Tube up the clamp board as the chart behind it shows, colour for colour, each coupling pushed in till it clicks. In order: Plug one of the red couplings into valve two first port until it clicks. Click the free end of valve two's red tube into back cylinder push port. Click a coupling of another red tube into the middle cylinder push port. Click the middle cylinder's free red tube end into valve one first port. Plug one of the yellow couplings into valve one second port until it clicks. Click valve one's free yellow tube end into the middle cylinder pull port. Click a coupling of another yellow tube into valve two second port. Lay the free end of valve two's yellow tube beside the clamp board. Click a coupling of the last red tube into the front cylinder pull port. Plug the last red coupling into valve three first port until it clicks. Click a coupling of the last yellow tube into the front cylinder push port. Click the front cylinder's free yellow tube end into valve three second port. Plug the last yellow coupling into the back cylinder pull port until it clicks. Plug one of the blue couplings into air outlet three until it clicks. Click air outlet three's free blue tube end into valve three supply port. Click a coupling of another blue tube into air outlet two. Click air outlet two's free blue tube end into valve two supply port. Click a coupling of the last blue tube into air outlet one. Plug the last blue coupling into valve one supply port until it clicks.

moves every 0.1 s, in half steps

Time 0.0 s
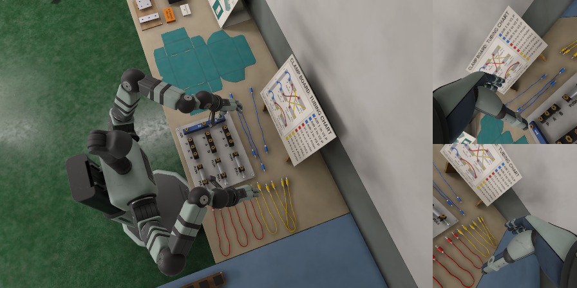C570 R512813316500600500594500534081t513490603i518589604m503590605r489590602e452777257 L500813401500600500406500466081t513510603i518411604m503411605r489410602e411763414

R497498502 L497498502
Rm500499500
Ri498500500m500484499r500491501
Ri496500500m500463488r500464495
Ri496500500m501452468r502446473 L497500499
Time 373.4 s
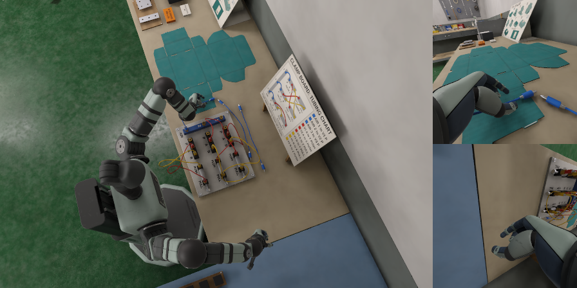C570 R541866276573566485458561567013t513522605i513558606m505536562r492534556e469767262 L467893460562574525538500407013t513478604i512443605m505463562r492466556e433795424

hold
L515500505501500497500
L532500513501500494500
L539506515503500493500
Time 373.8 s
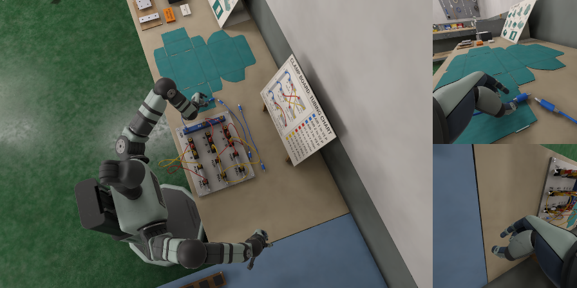C570 R541866276573566485458561567013t513522605i513558606m505536562r492534556e469767262 L472893462564572526538500407013t513478604i512443605m505463562r492466556e434796424

L538512514503500493500
L523516509
L507518503
L500510500
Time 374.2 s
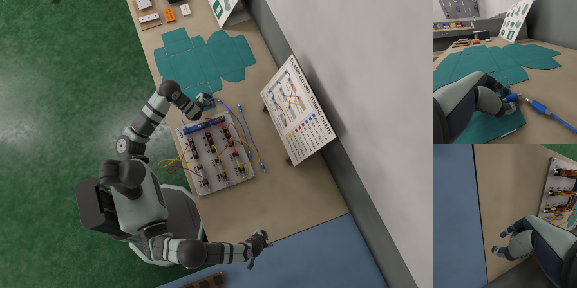C570 R541866276573566485458561567013t513522605i513558606m505536562r492534556e469767262 L476897464565571527538500407013t513478604i512443605m505463562r492466556e437801424

L499502498
Lt500497499i501505499r500500499
Lt500492498i501510498m500500498r500500497
Lt501486497i502515496m500500497
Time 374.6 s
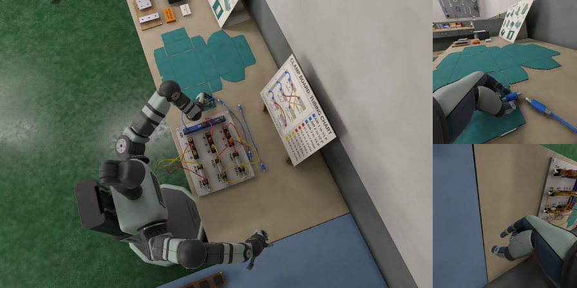C570 R541866276573566485458561567013t513522605i513558606m505536562r492534556e469767262 L477897464565571526538500407009t514476603i513447604m505463562r492466555e437801424

L497502499i502512496
L497502499t500493498i501506498m500500497r500500498
Lt499496499i500503499r500500498
L498502501t499495499i500504499m500500497r500500498
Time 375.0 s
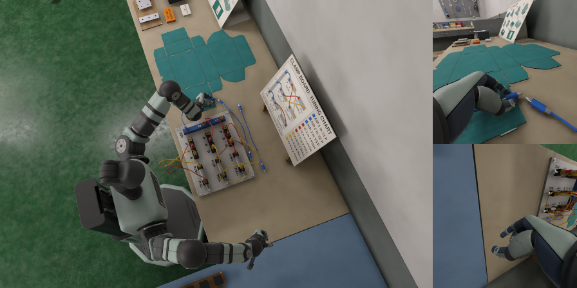C570 R541866275573566485458561567013t513522605i513558606m505536562r492534556e469767262 L477897464566571526538500407003t515472603i514450604m505463558r492466552e438801424

Lt499493498i501506498r500500498
Lt499492498i501507498m500500497r500500498
Lt499491498i501508498r500500498
Lm500500498r500500498
Li501509497m500499498r500499498
Lt499490497
hold
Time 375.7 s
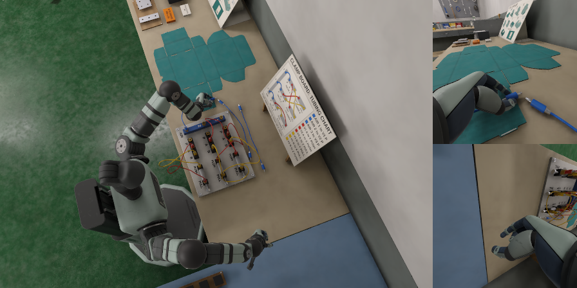C570 R541866275573566485458561567013t513522605i513558606m505536562r492534556e469767262 L476897464566571526537500407003t514472604i513451604m505462553r492465548e437801424

hold
L498480501i502509497r500499499
L498456497498498501500
L494428483491492501500t500492498i501508498
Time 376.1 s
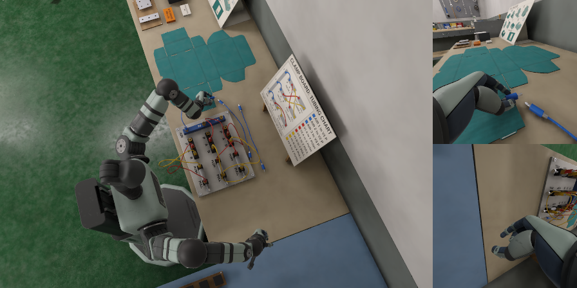C570 R541866276573566485458561567013t513522605i513558606m505536562r492534556e469768262 L476893464565571526538499408003t513472604i514450604m505462553r492464547e435797423

L486410468482484502500t501496499i500504499
L482406454472476504500r500500501
L479412449464468507500t502495499i501505499m500500501
L480424451458462508500t502493498i501507498e444446479
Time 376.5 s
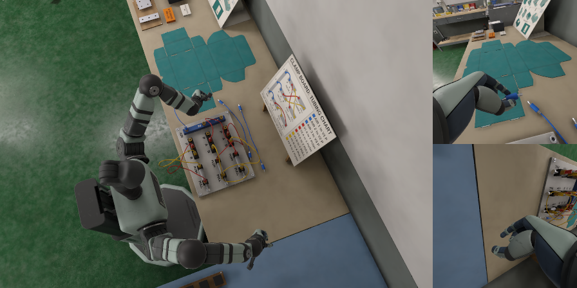C570 R541866275573566485458561567013t513522605i513558606m505536562r492534556e469767262 L472872454557579521557481420004t513472604i514450605m505462553r492464548e423779418

L482438454452458510500t502492498i501508498m501500500
L482452454449458509500t502491497i501509496m500500499r500500499
L482462454449460509500t502490497i502510496
L479472454448460512500
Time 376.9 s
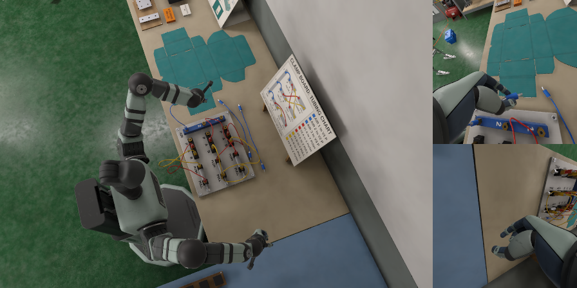C570 R541866276573566485458561567013t513522605i513558606m505536562r492534556e469768262 L468862443547588505579461453003t514472604i514451604m505462553r492464547e414773416

L478482452448460515500t501489497i501510497
L478490452448462515500t500489497i501510497
L477494450446464516500
L476496449444466517500
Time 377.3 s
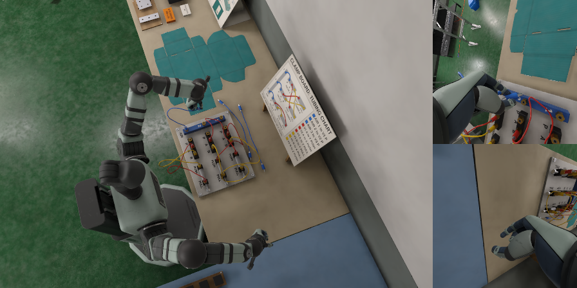C570 R541866276573566485458561567013t513522605i513558606m505536562r492534556e469768262 L463860432538591481592460493003t513472604i513450605m505462553r492464547e414776418

L474498445445470519500
L470502439444472520500t501488496i502512496
L469504430444474520500t501490497i501510497
L464514419447478521500t501489496i501511496
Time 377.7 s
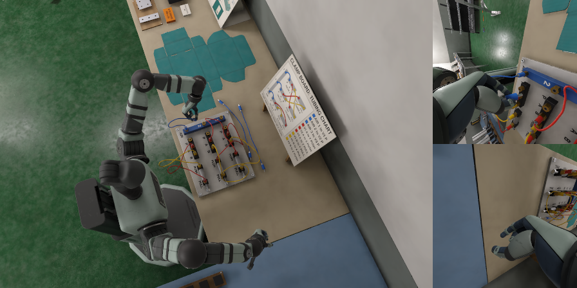C570 R541866276573566485458561567013t513522605i513558606m505536562r492534556e469767262 L458861419533583455594475523003t512472604i514450605m505462553r492464547e414782425

L459526412451482520500t502488496i502512496
L466542429464488514500
L476556451475494509500
L487554473487496506500t501490497i501510496
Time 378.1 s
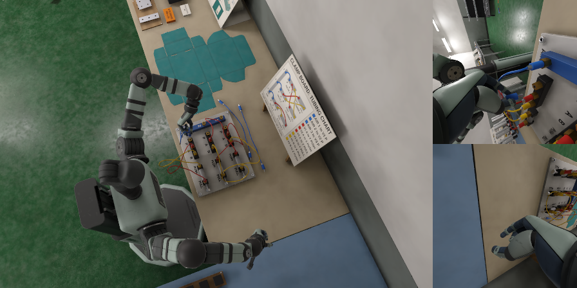C570 R541866276573566485458561567013t513522605i513558606m505536562r492534556e469767262 L450871403528570435593496536003t513471604i514450605m505462553r492464547e407797437

L495542489t500494499i500506498
L497524495t500495499i500505499m500500501r500500501
Lm500500502
Lr500501502
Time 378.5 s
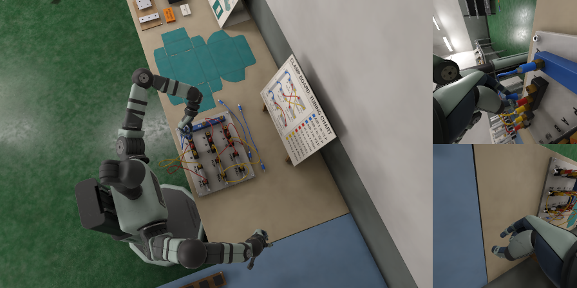C570 R541866276573566485458561567013t513522605i513558606m505536562r492534556e469768262 L450875402528570435593497537004t512472604i513450606m505462554r492464548e408801439

Lt501493498i501507498
hold
hold
L500504500499500506500
L499510503497500517500
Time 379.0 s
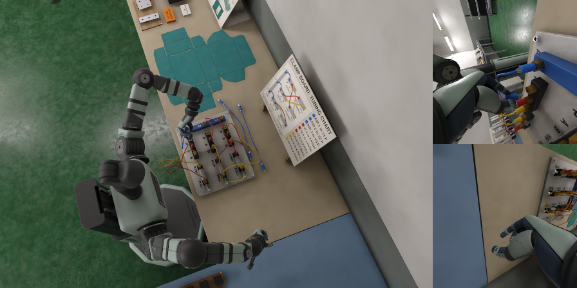C570 R541866276573566485458561567013t513522605i513558606m505536562r492534556e469768262 L450876402526571434593500537003t512472604i513450606m505462554r492465549e409801438

L499514503498500518500
L501514502500500512500
L498512501499500506500
L496508501
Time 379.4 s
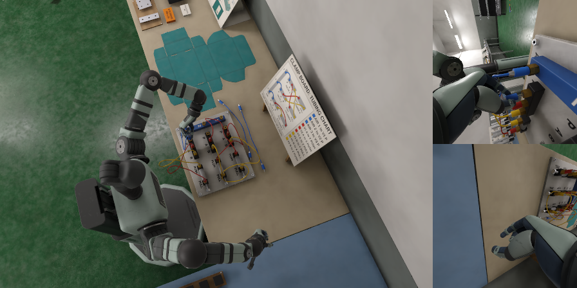C570 R541866276573566485458561567013t513522605i513558606m505536562r492534556e469767262 L450879403520572433593509537003t512472604i513450606m505462554r492465549e416801436

L497506499
L499506498
L499504498
Lm500500501
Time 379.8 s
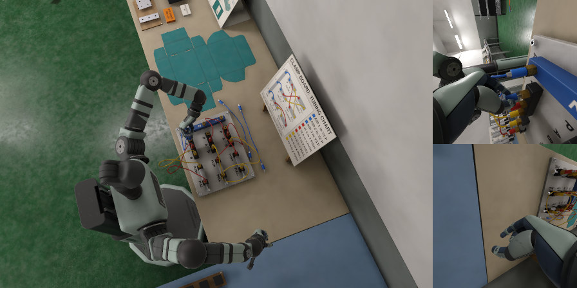C570 R541866276573566485458561567013t513522605i513558606m505536562r492534556e469767262 L450880403520572433593508537003t511472604i513450606m505462555r492465549e416802436

Lt502492498i501509497
Lt502490498i502510497m500500499r500499499
Lt502489497i502512496
L500502500502506499500t503483494i503517493
L501504502502516499500t503481493i503519492m500500499r500500499
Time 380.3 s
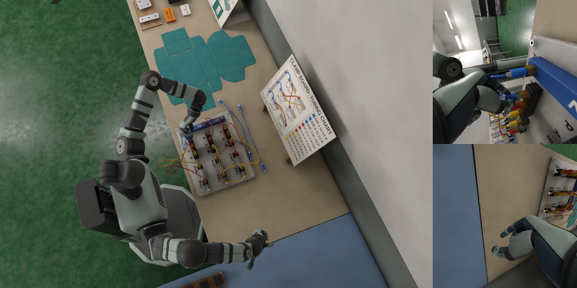C570 R541866276573566485458561567013t513522605i513558606m505536562r492534556e469768262 L450880403520572433593508537002t511471604i513450606m505462554r492464548e418801436

L503506501500522500500
L504508499500524500500
L506508501500524500500
L506508501500524500500
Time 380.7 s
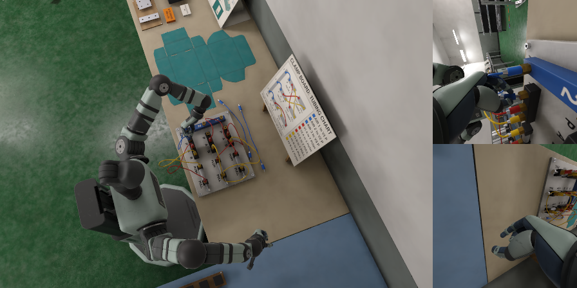C570 R541866276573566485458561567013t513522605i513558606m505536562r492534556e469768262 L450881403507572431598509520000t510462602i519458603m505462553r492464547e430798428

L503506501499518498500t504491496i497510495
Lt504493497
Lt503509504i496491504m500501509r500502508
Lt504506504i498494504
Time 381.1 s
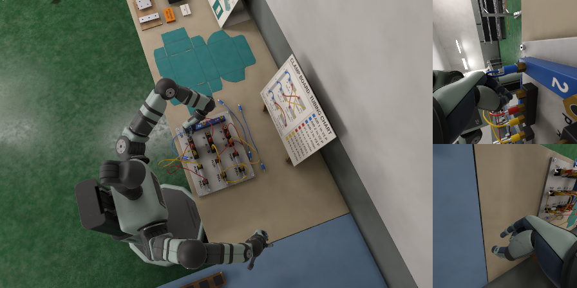C570 R541866275573566485458561567013t513522605i513558606m505536562r492534556e469767262 L451882403502572430599508512000t507460601i515461602m506463555r492465548e434797424

Lt505504504i499496503
Lt506501503i500501501
Lt503505501i499496500
Lt502508500i499491499
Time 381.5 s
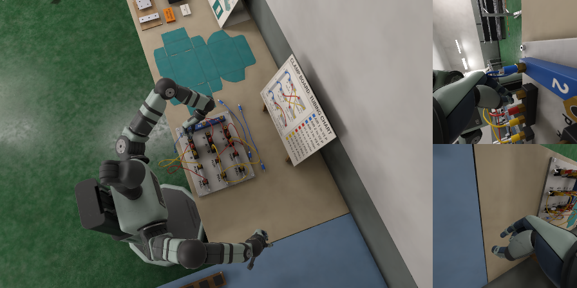C570 R541866276573566485458561567013t513522605i513558606m505536562r492534556e469767262 L451882403502572430599508512000t511466605i514455606m505463562r492466555e434797424

Lt502511499i499487498
Lt501511500i499484496
Li499485497
Lt500504500i499490498
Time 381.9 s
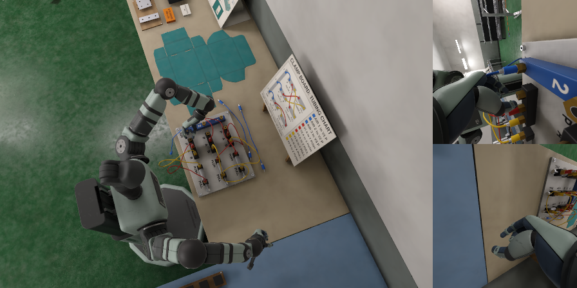C570 R541866276573566485458561567013t513522605i513558606m505536562r492534556e469767262 L451882404503572430599508512013t513477605i513440603m506463562r492466555e434797424

Li500495500
Li500499501
Li500502502
Li500504502
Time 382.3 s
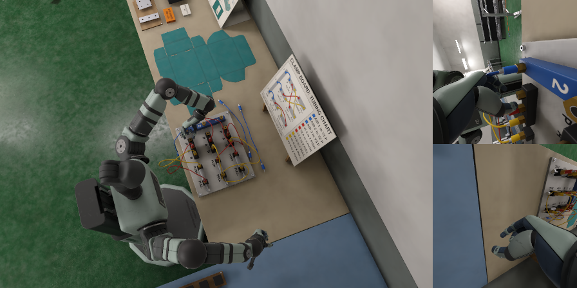C570 R541866276573566485458561567013t513522605i513558606m505536562r492534556e469767262 L451882404503572430599508512017t513478604i512435603m506463562r492466555e434797424

Li501505501
Li501505501
Li501505501
Li500504501
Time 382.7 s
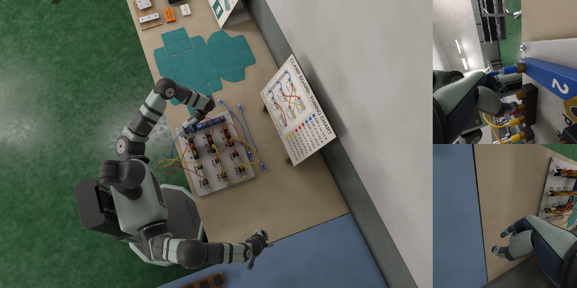C570 R541866276573566485458561567013t513522605i513558606m505536562r492534556e469767262 L451882403502572430599508512014t513479604i513440605m506463562r492466555e434797424

L498500497i500504500
hold
L497500499
hold
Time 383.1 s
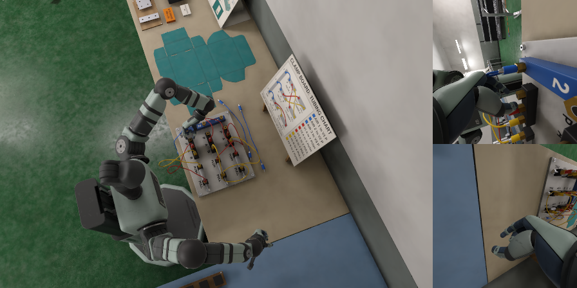C570 R541866276573566485458561567013t513522605i513558606m505536562r492534556e469767262 L451882403503572430599508512013t513478604i513444605m506463562r492466555e434797424

hold
Li499501500
hold
Li499500500
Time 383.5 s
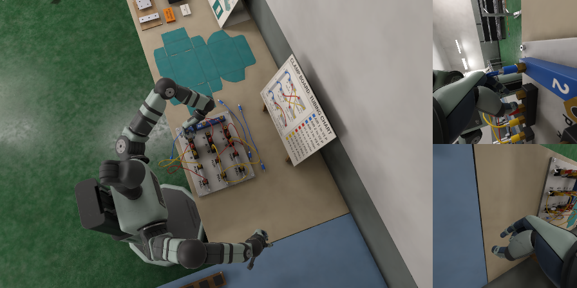C570 R541866276573566485458561567013t513522605i513558606m505536562r492534556e469767262 L451882403502572430599508512012t513478604i512444605m506463562r492466555e434797424

hold
hold
Li500499500
hold
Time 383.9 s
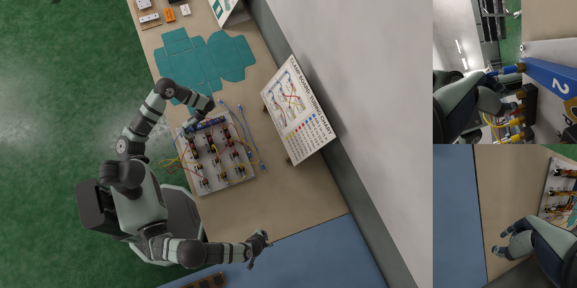C570 R541866276573566485458561567013t513522605i513558606m505536562r492534556e469767262 L451882403502572430599508512013t513478604i512444605m506463562r492466555e434797424

hold
hold
hold
hold
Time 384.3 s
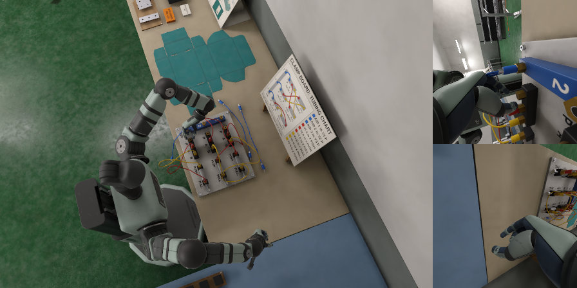C570 R541866276573566485458561567013t513522605i513558606m505536562r492534556e469767262 L451882403502572430599508512013t513478604i512443605m506463562r492466555e434797424

hold
hold
hold
hold
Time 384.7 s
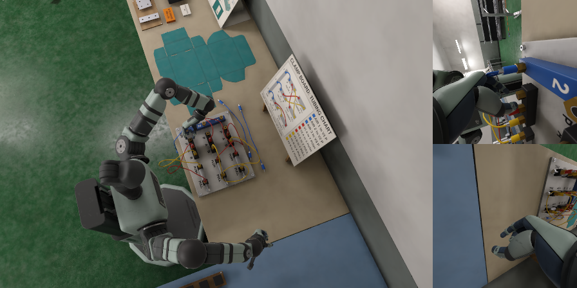C570 R541866276573566485458561567013t513522605i513558606m505536562r492534556e469767262 L451882403502572430599508512013t513478604i512443605m506463562r492466555e434797424

hold
hold
hold
hold
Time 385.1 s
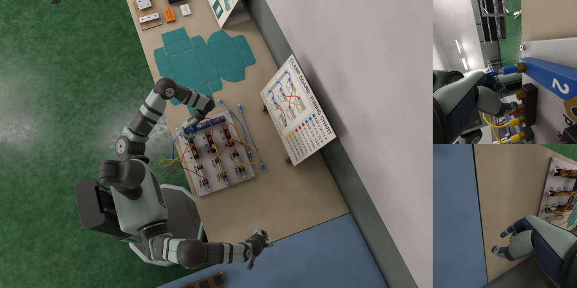C570 R541866276573566485458561567013t513522605i513558606m505536562r492534556e469767262 L451882403502572430599508512013t513478604i512443605m506463562r492466555e434797424

hold
hold
Li501500500
hold
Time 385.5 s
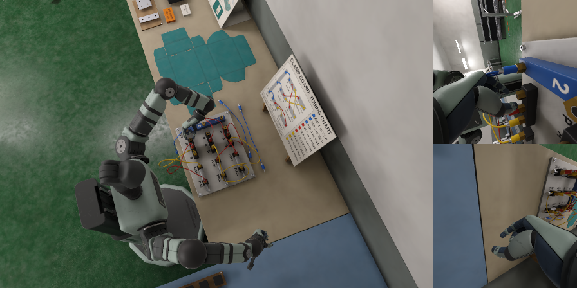C570 R541866276573566485458561567013t513522605i513558606m505536562r492534556e469767262 L451882403502572430599508512013t513478604i513443605m506463562r492466555e434797424

hold
hold
hold
Li499499499
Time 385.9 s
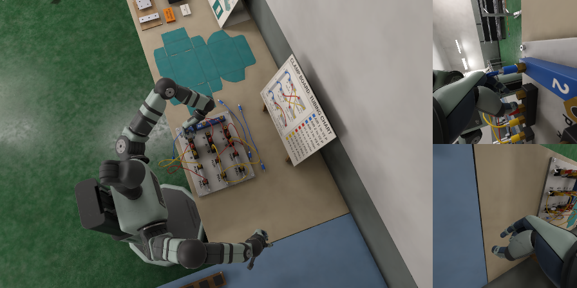C570 R541866276573566485458561567013t513522605i513558606m505536562r492534556e469767262 L451882403502572430599508512013t513478604i513443605m506463562r492466555e434797424

hold
hold
hold
Li500500501
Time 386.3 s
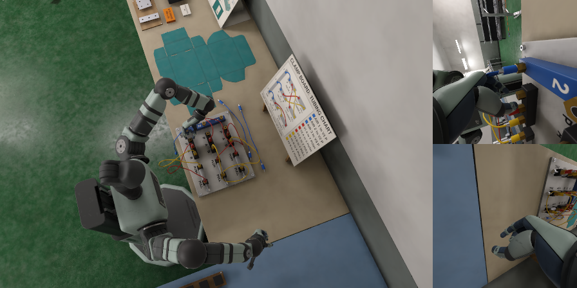C570 R541866276573566485458561567013t513522605i513558606m505536562r492534556e469767262 L451882403502572430599508512013t513478604i513442604m506463562r492466555e434797424

hold
Li500501501
hold
hold
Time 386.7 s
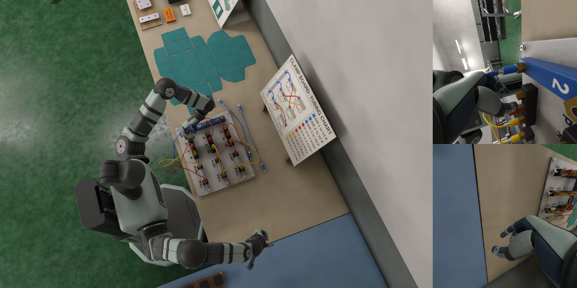C570 R541866276573566485458561567013t513522605i513558606m505536562r492534556e469767262 L451882403502572430599508512013t513478604i513442606m506463562r492466555e434797424

Li500501500
hold
hold
hold
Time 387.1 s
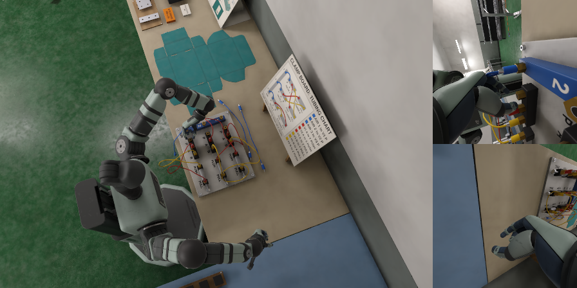C570 R541866276573566485458561567013t513522605i513558606m505536562r492534556e469767262 L451882403502572430599508512013t513478604i513443606m506463562r492466555e434797424

Li500501499
hold
hold
hold
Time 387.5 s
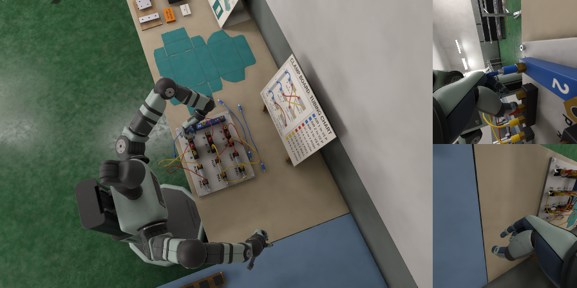C570 R541866276573566485458561567013t513522605i513558606m505536562r492534556e469767262 L451882403503572430599508512012t513478604i513444605m506463562r492466555e434797424

hold
hold
hold
Li500499501
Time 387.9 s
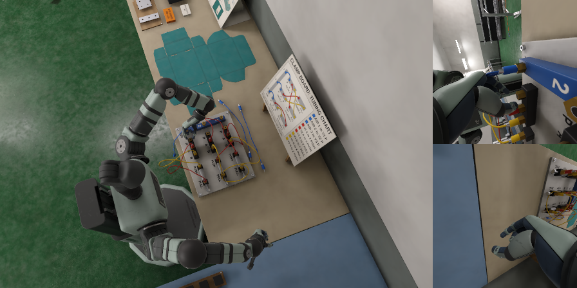C570 R541866276573566485458561567013t513522605i513558606m505536562r492534556e469767262 L451882403502572430599508512012t513478604i513444605m506463562r492466555e434797424

hold
hold
L493478500498498501500
L487454499494496502500
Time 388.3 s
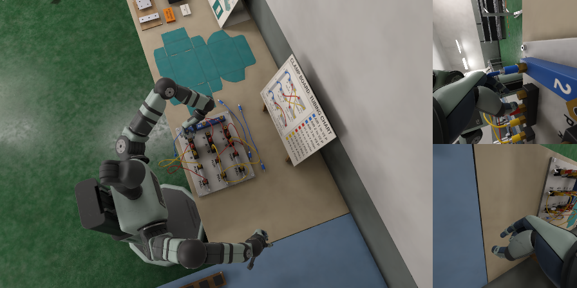C570 R541866276573566485458561567013t513522605i513558606m505536562r492534556e469767262 L450880403503571430599509513013t513478604i513443606m506463562r492466555e433796424

L482430498489492502500
L476414496487486502500
L475412498484480501500
L475420498483476499500
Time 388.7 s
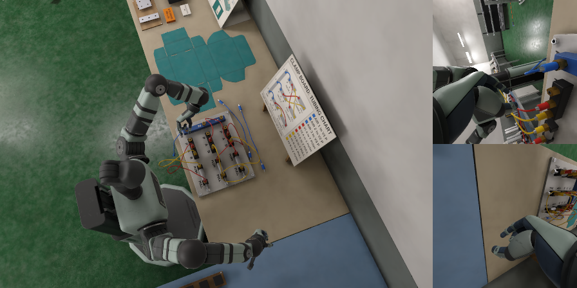C570 R541866275573566485458561567013t513522605i513558606m505536562r492534556e469767262 L446863403510565424597511522013t513478604i513443606m506463562r492466555e425785422

L475438498486476500500
L477456498490478499500
L486478497494486499500
hold
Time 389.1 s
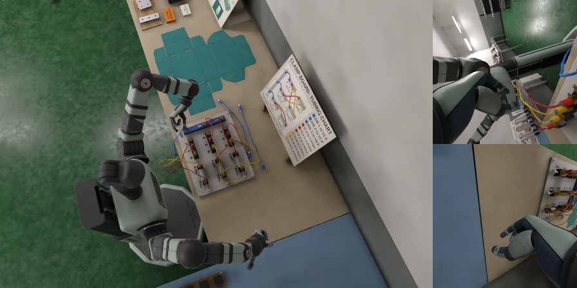C570 R541866276573566485458561567013t513522605i513558606m505536562r492534556e469768262 L442853403522558422593512536013t513478604i513443606m506463562r492466555e412783426

hold
hold
hold
hold
